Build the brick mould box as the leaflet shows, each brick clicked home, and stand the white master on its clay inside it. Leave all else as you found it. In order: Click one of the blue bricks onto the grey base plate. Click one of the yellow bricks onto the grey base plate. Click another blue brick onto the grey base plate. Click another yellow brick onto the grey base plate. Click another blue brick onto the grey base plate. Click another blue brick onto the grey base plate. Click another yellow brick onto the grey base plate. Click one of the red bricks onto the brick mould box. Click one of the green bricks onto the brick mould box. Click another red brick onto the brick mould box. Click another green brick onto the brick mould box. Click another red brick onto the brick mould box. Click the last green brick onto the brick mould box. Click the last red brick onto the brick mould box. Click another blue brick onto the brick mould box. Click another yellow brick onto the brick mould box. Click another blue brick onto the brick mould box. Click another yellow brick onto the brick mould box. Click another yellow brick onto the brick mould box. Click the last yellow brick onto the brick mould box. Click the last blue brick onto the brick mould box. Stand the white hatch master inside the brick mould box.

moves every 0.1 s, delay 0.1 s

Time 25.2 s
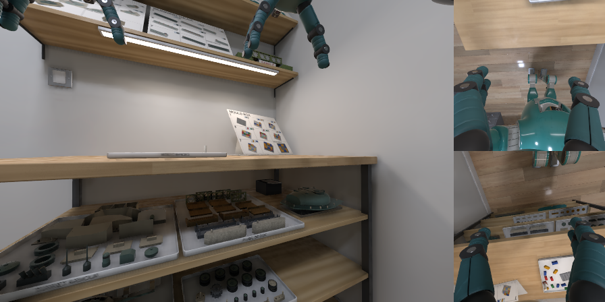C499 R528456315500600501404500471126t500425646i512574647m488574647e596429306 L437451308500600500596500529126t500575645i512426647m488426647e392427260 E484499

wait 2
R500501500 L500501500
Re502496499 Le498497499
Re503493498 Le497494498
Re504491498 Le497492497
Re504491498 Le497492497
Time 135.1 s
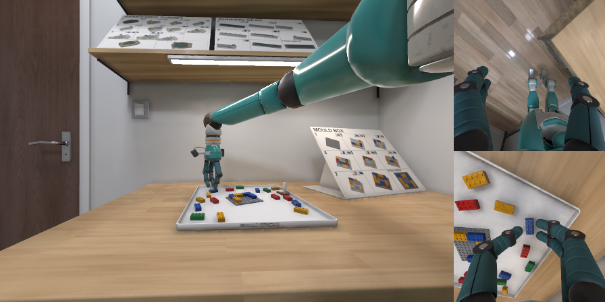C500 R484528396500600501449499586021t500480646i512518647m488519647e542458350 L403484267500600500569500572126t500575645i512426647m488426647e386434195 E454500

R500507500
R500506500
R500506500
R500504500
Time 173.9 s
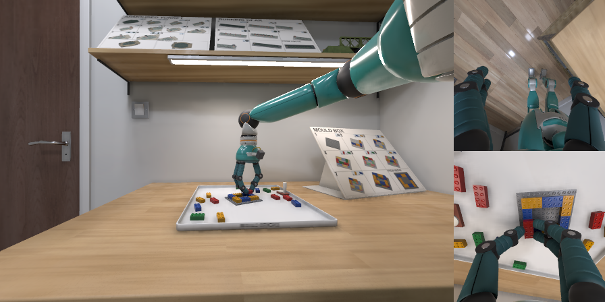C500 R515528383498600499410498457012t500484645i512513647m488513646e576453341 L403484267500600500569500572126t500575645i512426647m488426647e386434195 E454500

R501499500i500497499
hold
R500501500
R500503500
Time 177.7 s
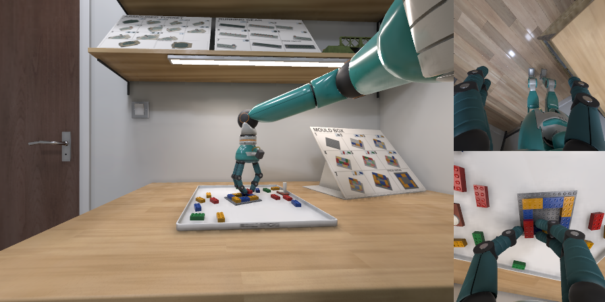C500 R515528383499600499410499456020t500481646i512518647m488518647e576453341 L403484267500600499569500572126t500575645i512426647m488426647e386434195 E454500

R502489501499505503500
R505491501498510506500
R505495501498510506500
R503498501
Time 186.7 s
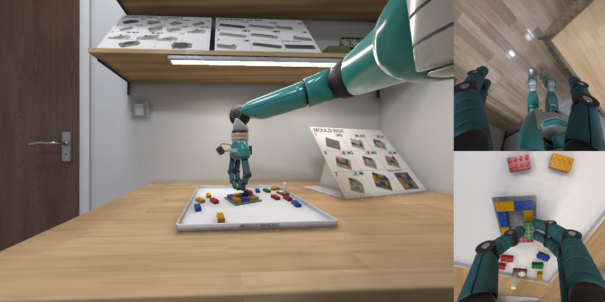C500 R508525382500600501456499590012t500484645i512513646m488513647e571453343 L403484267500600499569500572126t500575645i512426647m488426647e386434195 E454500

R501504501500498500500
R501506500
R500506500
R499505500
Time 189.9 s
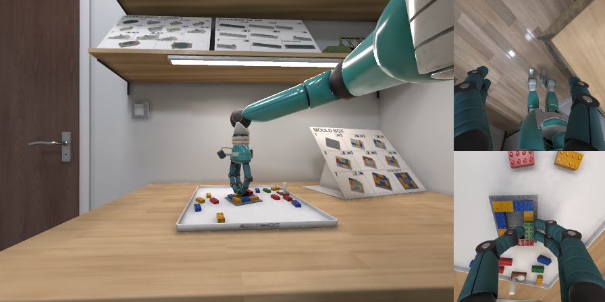C500 R509528381500600502454499589014t500484646i512515647m488514647e572454343 L403484267500600499569500572126t500575645i512426647m488426647e386434195 E454500

Rt500496500i500504500m500504500
hold
Rt500498500m500503500
hold
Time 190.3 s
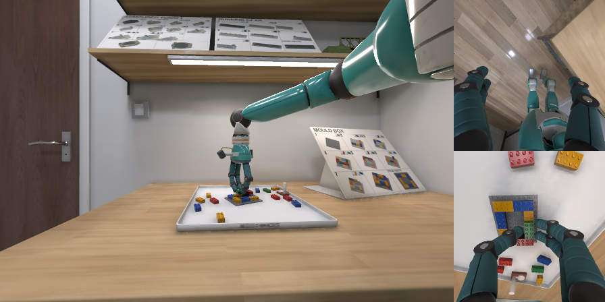C500 R509528381500600502454499589021t500480646i512518647m488518647e572454343 L403484267500600499569500572126t500575645i512426647m488426647e386434195 E454500

R500498499500501500500
R500493499501502500500
R501489499502504501500
R501491496505509502500
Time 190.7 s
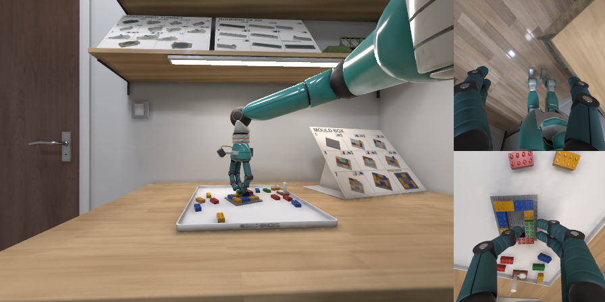C500 R509525381499600503457497590022t500480646i512519647m488519647e573453342 L403484267500600499569500572126t500575645i512426647m488426647e386434195 E454500

R501494495506511502500
R501497497504507501500
hold
hold
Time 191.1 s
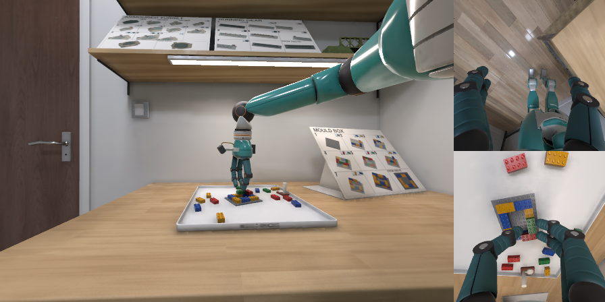C500 R509524380498600509467491594022t500480646i512519647m488519647e576452340 L403484267500600499569500572126t500575645i512426647m488426647e386434195 E454500

R501502496506511502500t500503500i500497500m500497500
R503504492512521504500t500504499i500496499m500497499
R502503494509515502500t500509497i500492497m500493498
R500504498504505497500t500503499i500497499m500497499
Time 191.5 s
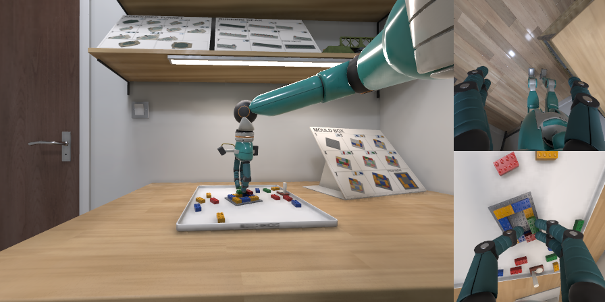C500 R510525378498598521486479597014t500484645i512515646m488516646e579451338 L403484267500600500569500572126t500575645i512426647m488426647e386434195 E454500

R498513500501501493500t500506498i500495498m500495498
R498520501501500491500t500499501i500501501m500500501
R500518500500500496500t500503499i500498500m500498500
R502518498497499504500t500506498i500497501m500497500
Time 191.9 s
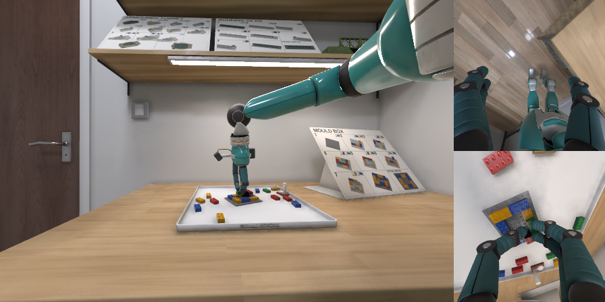C500 R510527379506597525486476596007t500487644i512511643m488511644e575453341 L403484267500600500569500572126t500575645i512426647m488426647e386434195 E454500

R503518499495499513500t500506498
R503514498494499517500t500503499
R502499495496500508500i500500502m500499502
R501485496496500496500t500492503i500507504m500505505
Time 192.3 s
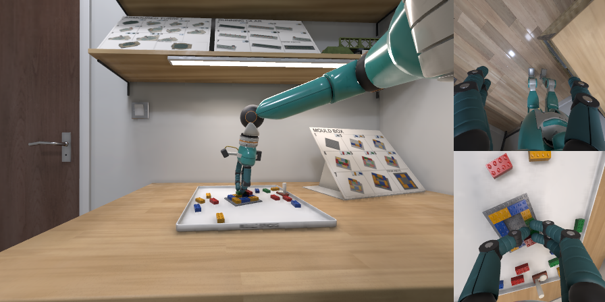C500 R510527379488597522489477597000t500493642i512508644m488511644e583451336 L403484267500600499569500572126t500575645i512426647m488426647e386434195 E454500

R501481508490499491500i500506503m500505504
R502485516484499491500i500505502m500504502
R501494511488500495500
hold
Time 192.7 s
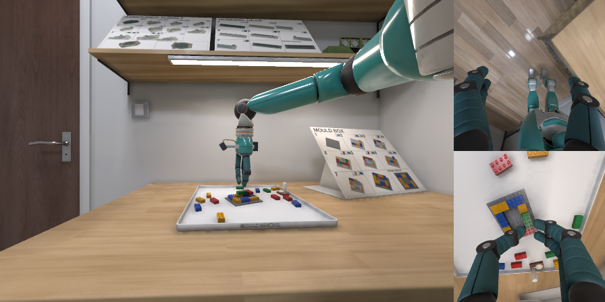C500 R511521382499600505487495599013t500485645i512514647m488515647e575452341 L403484267500600499569500572126t500575645i512426647m488426647e386434195 E454500

hold
hold
R498501500500502500500t500496501i500504500m500504500
R495502498499506500500
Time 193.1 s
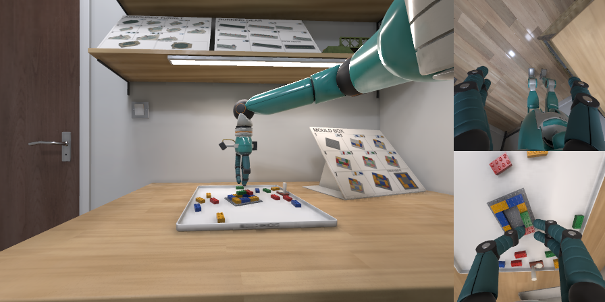C500 R511521382499600505488495599014t500484645i512515647m488515647e575452341 L403484267500600500569500572126t500575645i512426647m488426647e386434195 E454500

R489503494499516500500t500496500
R482505490500526500500e486499506
R476507487500533500500
R473507486499537500500
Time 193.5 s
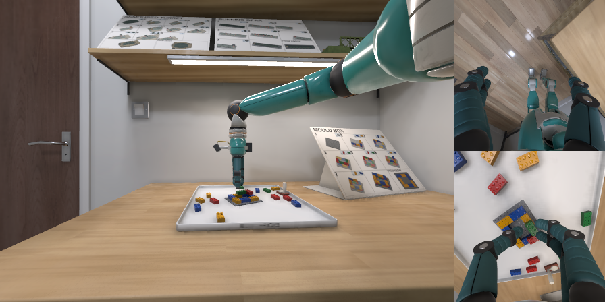C500 R503523378501600504523496597021t500480645i512518647m488519647e570453343 L403484267500600499569500572126t500575645i512426647m488426647e386434195 E454500

R473508485498539500500
R473508486499539501500
R475507487500535501500
R478506488500530501500
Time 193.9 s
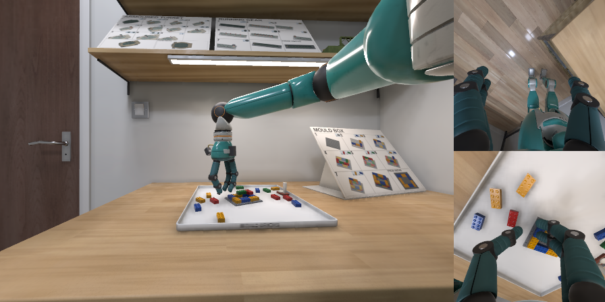C500 R492526372501600502571498570021t500480645i512518647m488519647e561455347 L403484267500600499569500572126t500575645i512426647m488426647e386434195 E454500

R486504492499521500500
R493502497499511500500
R498501499
hold
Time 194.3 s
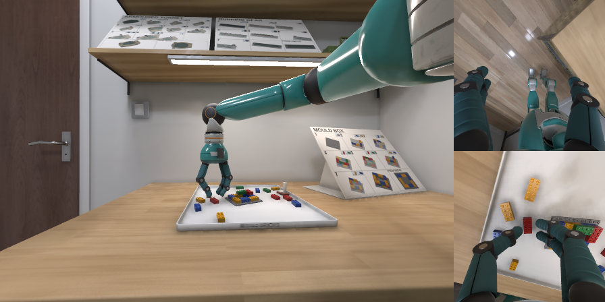C500 R488527370501600501584499554021t500480645i512518647m488519647e558455348 L403484267500600499570500572126t500575645i512426647m488426647e386434195 E454500

hold
hold
R499502500500501500500e498498500
R498505500e498498500
R498508500
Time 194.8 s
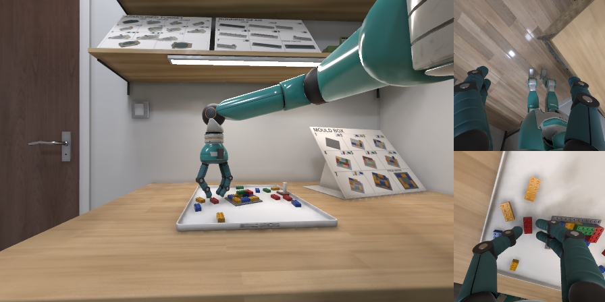C500 R488528370501600501585499553021t500480645i512518647m488519647e557455348 L403484267500600499569500572126t500575645i512426647m488426647e386434195 E454500

R499510500
R500509500
R500507500
R500504500
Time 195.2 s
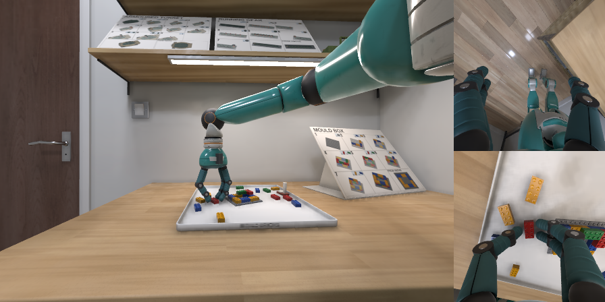C500 R487532370501600501585499553021t500480645i512518647m488519647e557456348 L403484267500600499569500572126t500575645i512426647m488426647e386434195 E454500

hold
hold
R500502500t500504501i500495500m500495500
R500501500t500504500m500494500
Rt500505500i500494500
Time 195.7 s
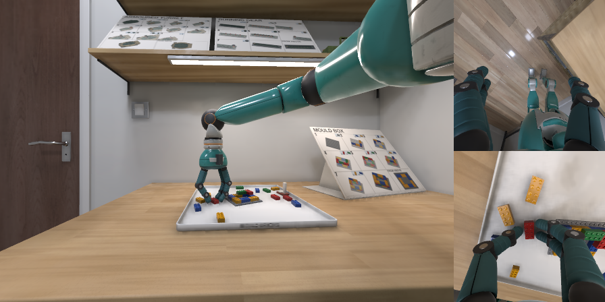C500 R487531370501600501584499553016t500482646i512516647m488516647e556456348 L403484267500600499569500572126t500575645i512426647m488426647e386434195 E454500

Rt500506500i500494500m500494500
Rt500501500i500497500m500499500
Rt500503498i500497498m500497498
Rt500507496i500495497m500495497
hold
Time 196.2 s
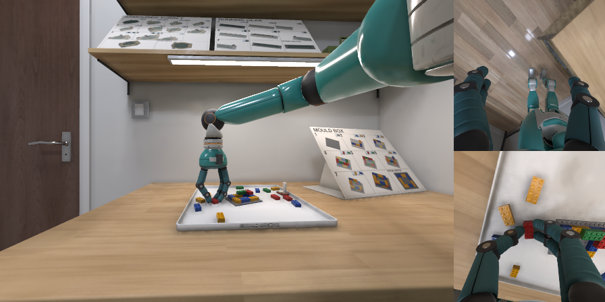C500 R487532370501600501585499553013t500483646i512513647m488513647e557456348 L403484267500600499569500572126t500575645i512426647m488426647e386434195 E454500

Rt500507498
hold
hold
R501498500
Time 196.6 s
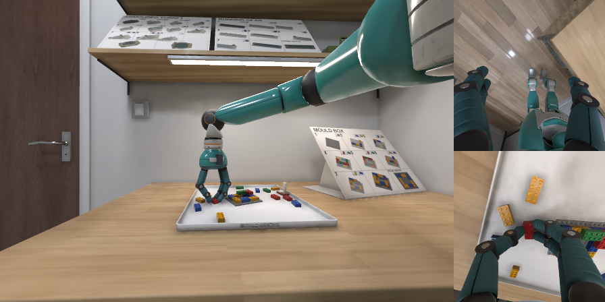C500 R487532370501600501585499553012t500484645i512513646m488513646e557456348 L403484267500600500569500572126t500575645i512426647m488426647e386434195 E454500

R501494500
R500487501501497500500
R502483502500493500500
R505486503500484500500
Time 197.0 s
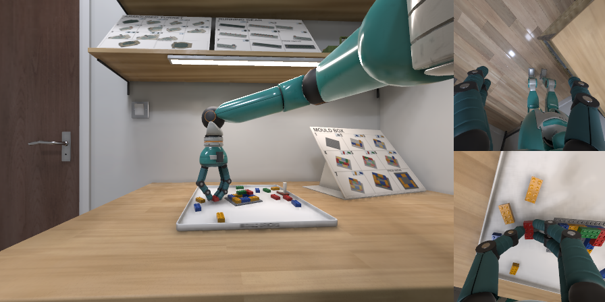C500 R487528370501600501583498556012t500484645i512513646m488513646e558455348 L403484267500600499569500572126t500575645i512426647m488426647e386434195 E454500

R508492505500474500500
R511497506500466500500
R513499508500463500500
R513500508500461500500e509498497
